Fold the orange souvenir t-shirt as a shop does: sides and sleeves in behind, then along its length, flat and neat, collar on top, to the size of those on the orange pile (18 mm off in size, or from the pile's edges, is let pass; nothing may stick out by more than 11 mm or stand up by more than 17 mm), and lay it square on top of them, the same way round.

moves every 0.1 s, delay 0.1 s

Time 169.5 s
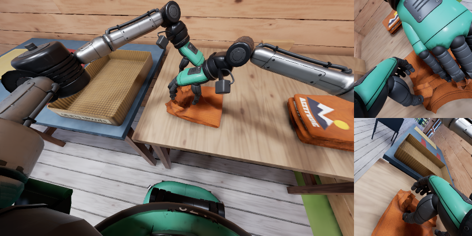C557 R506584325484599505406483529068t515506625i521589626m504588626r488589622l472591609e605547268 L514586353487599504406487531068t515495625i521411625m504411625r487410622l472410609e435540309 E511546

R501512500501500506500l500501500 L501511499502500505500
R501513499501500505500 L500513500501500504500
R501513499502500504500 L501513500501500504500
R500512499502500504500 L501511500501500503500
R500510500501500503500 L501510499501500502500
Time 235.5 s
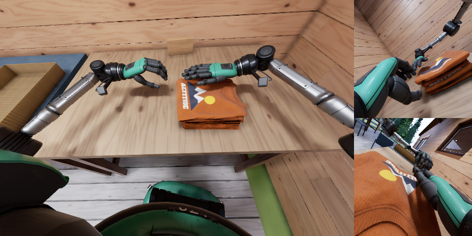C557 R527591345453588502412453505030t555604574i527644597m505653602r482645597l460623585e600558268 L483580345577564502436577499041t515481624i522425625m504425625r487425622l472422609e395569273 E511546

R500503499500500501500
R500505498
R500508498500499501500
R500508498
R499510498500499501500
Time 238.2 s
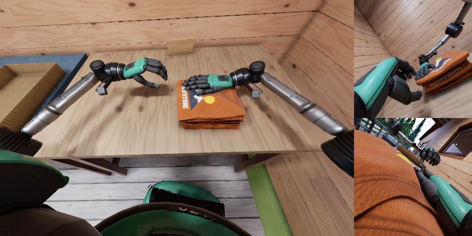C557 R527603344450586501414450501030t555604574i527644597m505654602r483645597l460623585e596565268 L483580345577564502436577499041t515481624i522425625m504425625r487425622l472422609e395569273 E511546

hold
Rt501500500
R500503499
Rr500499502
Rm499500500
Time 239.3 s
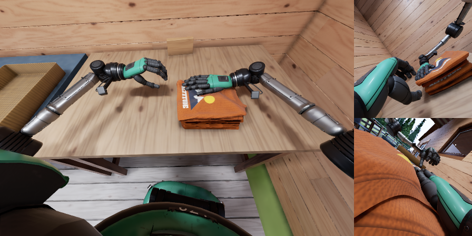C557 R527603344449586501414449501029t556604574i527644597m504653601r482645598l460623585e596565268 L483580345577564502436577499041t515481624i522425625m504425625r487425622l472422609e395569273 E511546

R500498500m500500501
R500494500500500499500
R500491500
R500488500e505492501
R500486500t500501500r500500499
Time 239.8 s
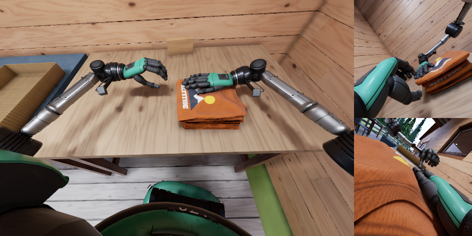C557 R527600344450587501413450501030t556603575i527644597m504653602r482645598l460623585e597563268 L483580345577564502436577499041t515481624i522425625m504425625r487425622l472422609e395569272 E511546

R501484500500500499500
R502483500500501498500r500500499
R508482499t498501500r500499500
R515481498500502498500t496502500r500503496
R525480497500503498500t498501500
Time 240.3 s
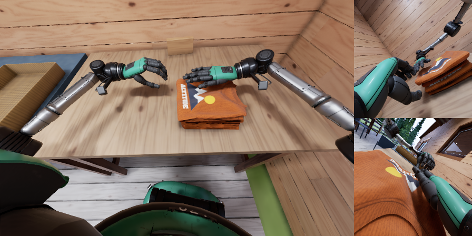C557 R530591343452588501412452503029t555604575i527644597m504653602r483640603l460623585e601559267 L483580345577564502436577499041t515481624i522425625m504425625r487425622l472422609e395569272 E511546

R530481497500504498500t498501500
R533484496500504498500
R532486496500504498500e518489487
R531489495499505497500r500499500
R530491494499506497500t501500500r500503496
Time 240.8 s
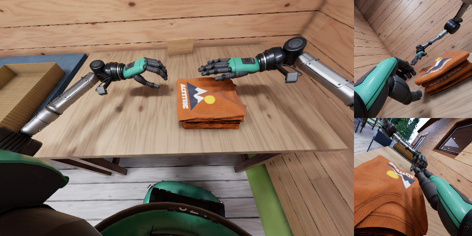C557 R545584341456590505411456510029t553605575i527644597m504653602r483642602l460623585e610554260 L483580345577564502436577499041t515481624i522425625m504425625r487425622l472422609e395569272 E511546

R528492493499505498500
R526494493500504498500
R522495495500504499500t497501500
R518496496500503499500
R511498498
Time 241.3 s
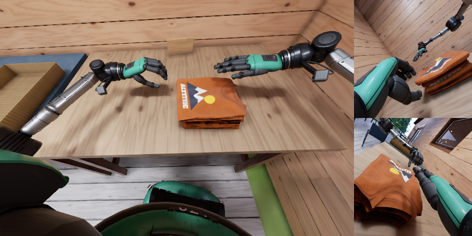C557 R558581339459591508411459517029t553605575i527644597m504653602r483642601l460623585e616552253 L483580345577564502436577499041t515481624i522425625m504425625r487425622l472422609e395569272 E511546

Rt501500500
R500500500t503499500r500499500
Rt502499500r499503496
Rt499500500
Rt500500499 L500501499
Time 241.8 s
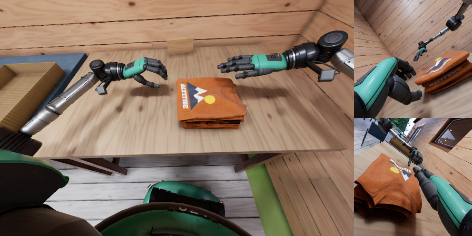C557 R559581339460591508410459517029t554604575i527644597m504653602r483641602l460623585e616552253 L483580345577564502436577499041t515481624i522425625m504425625r487425622l472422609e395569272 E511546

Rt501500500 L500503497500500502500
Rr500503496 L501505496500500503500
L501506495500500504500
L501508494500500504500
Rt501500500 L501509493500500505500
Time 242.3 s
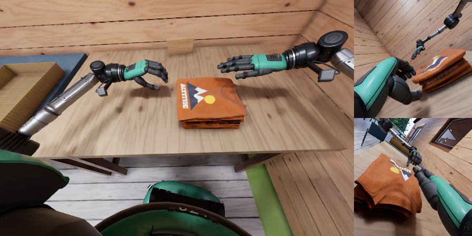C557 R559581339460591508410459517029t555604574i527644597m504653602r483642601l460623585e616552253 L483583343573568502432573499041t515481624i522425625m504425625r487425622l472422609e394568271 E511546

L502510493500500506500
L502510493500500506500
Rt497501500 L503509493500500507500
L503509494500500507500
L504506495500500508500
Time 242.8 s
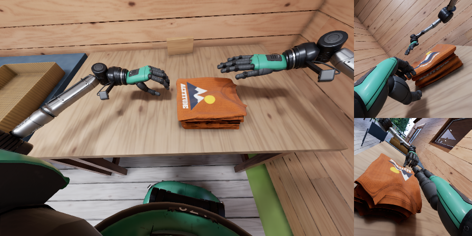C557 R559581339460591508410459517029t554604574i527644597m504653602r483642601l460623585e616552253 L484588340565576502424565499041t515481624i522425625m504425625r487425622l472422609e392566271 E511546

Rt502499500 L504505497499500508500
Rt502499500 L505502498500500506500
L505501499500500503500
L505500500
L506500500
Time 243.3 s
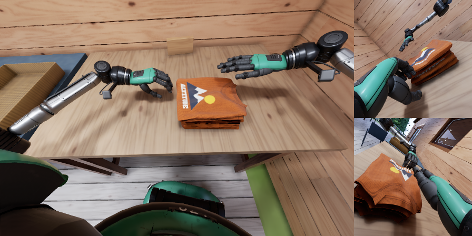C557 R559581339460591508410459517030t556604574i527644597m504653602r483642601l460623585e616552253 L486590339559581501419559498041t515481624i522425625m504425625r487425622l472422609e392564272 E511546

L507500500
L508500500
L508499500
L507499500e502499504
L507499500e502498503
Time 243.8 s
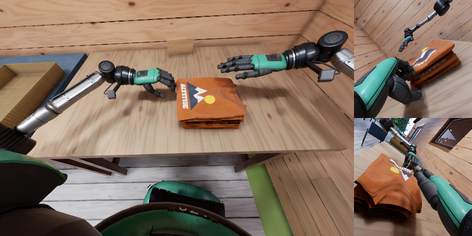C557 R559581339460591508410459517030t556604574i527644597m504653602r483642601l460623585e616552253 L490590339559581501419559498041t515481624i522425625m504425625r487425622l472422609e393565274 E511546

L506500500
L506500500
L504500500
L503500500
hold
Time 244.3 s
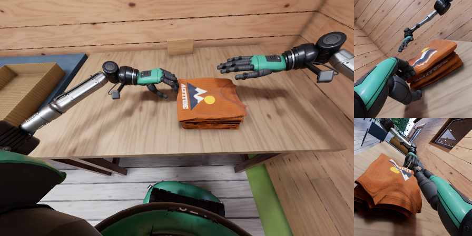C557 R559581339460591508410459517030t556604574i527644597m504653602r483642601l460623585e616552253 L492591339559581501419559498041t515481624i522425625m504425625r487425622l472422609e395566275 E511546

L501500499
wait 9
L501499500
L502499500
L504500500
L505500500
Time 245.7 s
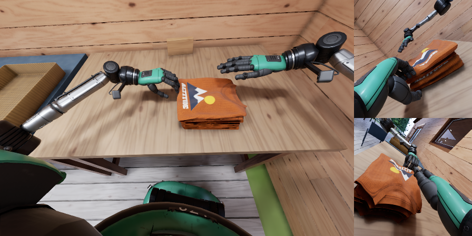C557 R559581339460591508410459517030t556604574i527644597m504653602r483642601l460623585e616552253 L494590339559581501419559498041t515481624i521425625m504425625r487425622l472422609e395566275 E511546

L504500500
L503499500
hold
hold
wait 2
L496500499
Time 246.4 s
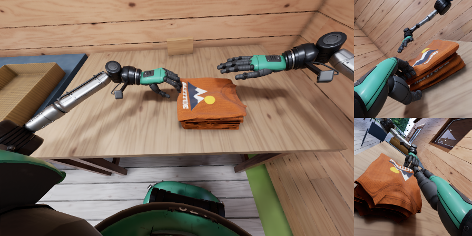C557 R559581339460591508410459517030t556604574i527644597m504653602r483642601l460623585e616552253 L495590339559581501419559498041t515481624i521425625m504425625r487425622l472422609e396566276 E511546

L491500498
L487501497
L486501495
L487500492
L490500490
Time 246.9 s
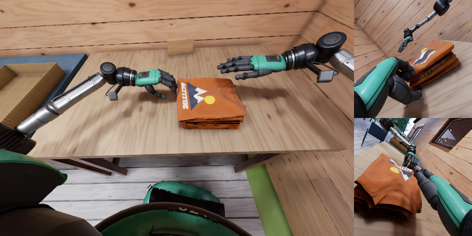C557 R559581339460591508410459517030t556604574i527644597m504653602r483642601l460623585e616552253 L489591337559581501419559498041t515481624i521425625m504425625r487425622l472422609e392565272 E511546

L493500487
L495501484
L497501482
L498500482
L499501483
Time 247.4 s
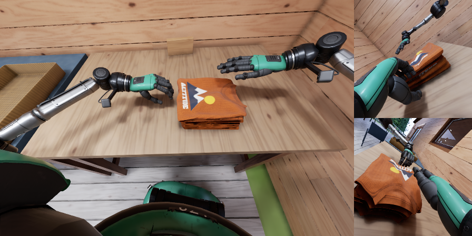C557 R559581339460591508410459517030t556604574i527644597m504653602r483642601l460623585e616552253 L487591330559581501419559498041t515481624i521425625m504425625r487425622l472422609e387561267 E511546

Rr500499500 L500501486e493491494
Rr500503496 L500500492
hold
hold
hold
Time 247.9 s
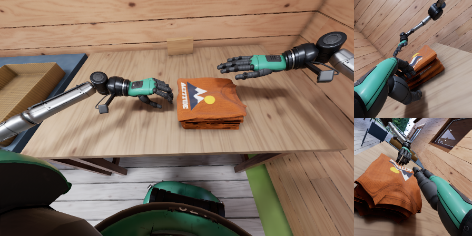C557 R559581339460591508410459517030t556604574i527644597m504653602r483642601l460623585e616552253 L487591326559581501419559498041t515481624i521425625m504425625r487425622l472422609e385558265 E511546

L502499498
L504499495
L505499492
L506499492
L507499494
L507500497
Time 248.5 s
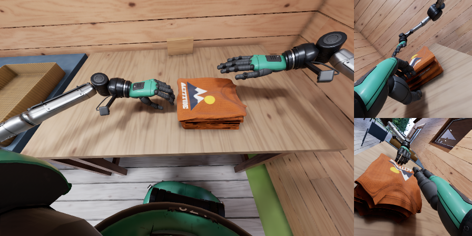C557 R559581339460591508410459517030t556604574i527644597m504653602r483642601l460623585e616552253 L489591323559581501419559498041t515481624i521425625m504425625r487425622l472422609e385558265 E511546

L508499499
L508499500
L508499500
L507500500
L507500500
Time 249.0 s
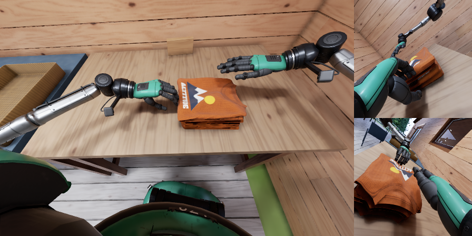C557 R559581339460591508410459517030t556604574i527644597m504653602r483642601l460623585e616552253 L493591323559581501419559498041t515481624i521425625m504425625r487425622l472422609e386560266 E511546

L506500500
L505500500
L503500500
hold
hold
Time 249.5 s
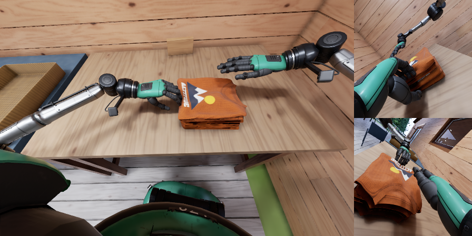C557 R559581339460591508410459517030t556604574i527644597m504653602r483642601l460623585e616552253 L495591323559581501419559498041t515481624i521425625m504425625r487425622l472422609e388562267 E511546

hold
L498499499
Rr500499500 L495499499
Rr499503496 L491499499
L490500498
L489500497
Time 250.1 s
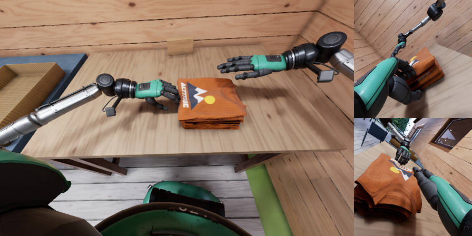C557 R559581339460591508410459517030t556604574i527644597m504653602r483641602l460623585e616552253 L492591323559581501419559498041t515481624i521425625m504425625r487425622l472422609e386560265 E511546

Rr500504495 L490500496
L492500495
L495499493
L497499486
Rr500499500 L499499478e490481491
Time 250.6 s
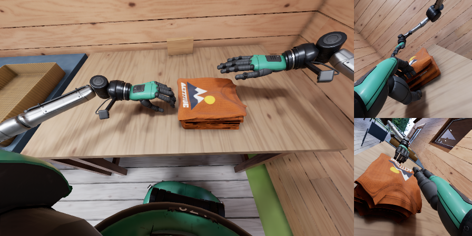C557 R559581339460591508410459517030t556604574i527644597m504653602r483642601l460623585e616552253 L489591319559581501419559498041t515481624i521425625m504425625r487425622l472422609e383556262 E511546

Rr500503496 L499500473
L500500473
L500500480
L501499489
L502499495
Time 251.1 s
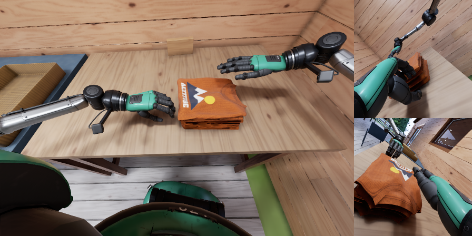C557 R559581339460591508410459517030t556604574i527644597m504653602r483642601l460623585e616552253 L489591309559581501419559498041t515481624i521425625m504425625r487425622l472422609e379547258 E511546

L504500498
L506500499
L508499499
L509499499
L509500499
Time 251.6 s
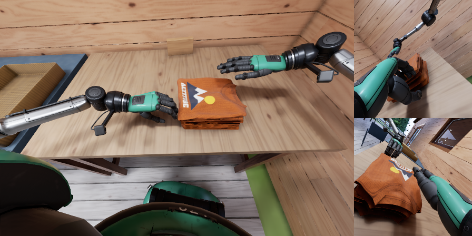C557 R559581339460591508410459517030t556604574i527644597m504653602r483642601l460623585e616552253 L492591308559581501419559498041t515481624i521425625m504425625r487425622l472422609e380549259 E511546

L508500500
L507500500
L506499500
L506499500
hold
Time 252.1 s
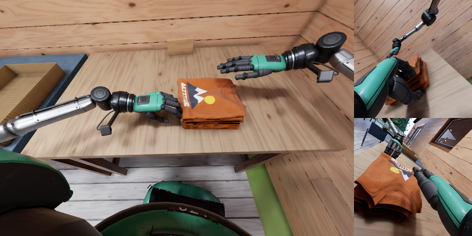C557 R559581339460591508410459517030t556604574i527644597m504653602r483642601l460623585e616552253 L495591308559581501419559498041t515481624i521425625m504425625r487425622l472422609e381553261 E511546

hold
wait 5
Rr500499500
Rr499503496
hold
L498500500
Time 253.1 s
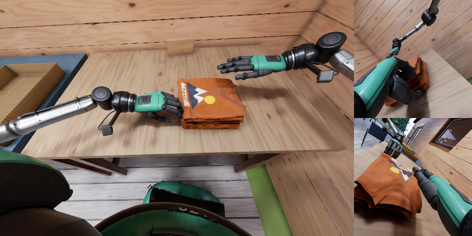C557 R559581339460591508410459517030t556604574i527644597m504653602r483640603l460623585e616552253 L496590308559581501419559498041t515481624i521425625m504425625r487425622l472422609e382553261 E511546

L495500500
L492500500
Rr500503496 L489500500
L487500501
L486499503
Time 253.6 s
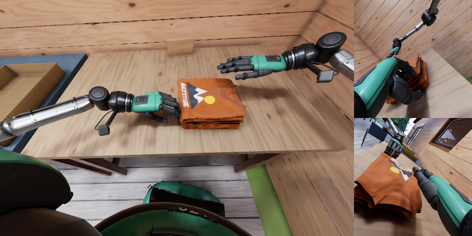C557 R559581339460591508410459517030t556604574i527644597m504653602r483642601l460623585e616552253 L492591308559581501419559498041t515481624i521425625m504425625r487425622l472422609e380550259 E511546

L487499504
L488499506500500498500
L490498509500501496500
L491497513500501495500
L492495519500500494500e505523497
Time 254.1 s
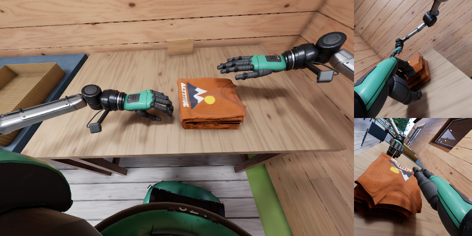C557 R559581339460591508410459517030t556604574i527644597m504653602r483642601l460623585e616552253 L486590311562579501421562499041t515481624i521425625m504425625r487425622l472422609e379549258 E511546

L492494525500500493500e510534498
L493493530500500493500e515540502
L494491534500500494500e518535509
L495490536500500494500e518527515
L495489536500500495500
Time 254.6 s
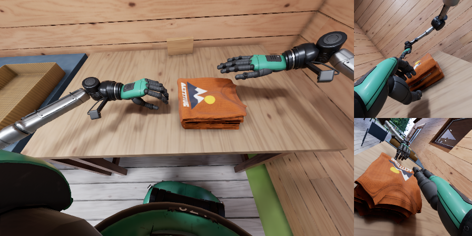C557 R559581339460591508410459517030t556604574i527644597m504653602r483642601l460623585e616552253 L483586325570571501429570499041t515481624i521425625m504425625r487425622l472422609e386565260 E511546

L496490535500499495500
L497491533500499496500
L498492529501500496500
L499493525501500497500
L500495517
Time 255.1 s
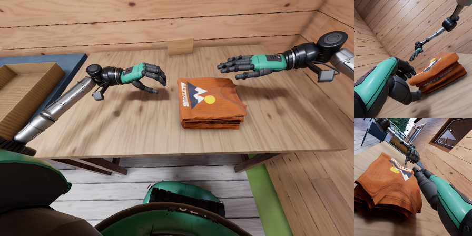C557 R559581339460591508410459517030t556604574i527644597m504653602r483642601l460623585e616552253 L482581342576565501435576499041t515481624i521425625m504425625r487425622l472422609e395571270 E511546

L500497508500499499500
hold
hold
hold
R500497500500501500500 L498498499t500501500i500498500m500499500r500498500l500499500
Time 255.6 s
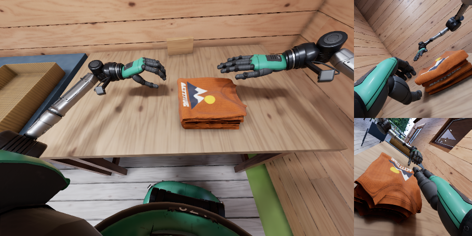C557 R559581339460591508410459517030t556604574i527644597m504653602r483642601l460623585e616552253 L482580345577564502436577499041t515481624i521425625m504425625r487425622l472422609e396571271 E511546

R501495500 L496496499500499501500t500502500m500498500r500497500l500498500
R502491500 L495493498500498502500t500504500i499496500m500496500r500496500l500497500
R501490500500501500500 L494492497499497502500t500502500i499498500m500498500r500498500l500498500
R501488500 L492490497499497502500t500505500i500495500m500495500r500496500l500496500
R502487500500501500500 L491489497500497503500t500502500i500498500m500498500r500498500l500498500e487485494
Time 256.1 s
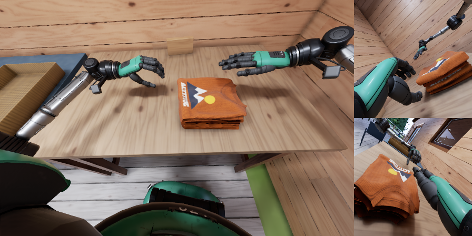C557 R559577339460591508411459519030t556604574i527644597m504653602r483642601l460623585e617550253 L479577344575566504434575496048t515485624i521421625m504421625r487421622l472419609e393569269 E511546

R503485500500501500500 L491488496500497503500t500507500i500494500m500494500r500494500l501496500
R503484500500502500500 L490487496500496503500t500502500i500499500m500499500r500498500l500498500
R503484500500502500500e503491499 L489486496499496503500t500507500i500494500m500494500r500493500l500493500
R503483500500502500500 L489485496499496503500t500502500i500498500m500498500r500498500l500498500e488486490
R503482500500502500500 L489485496499495504500t500507500i500493500m500493500r500493500l500494499e489486490
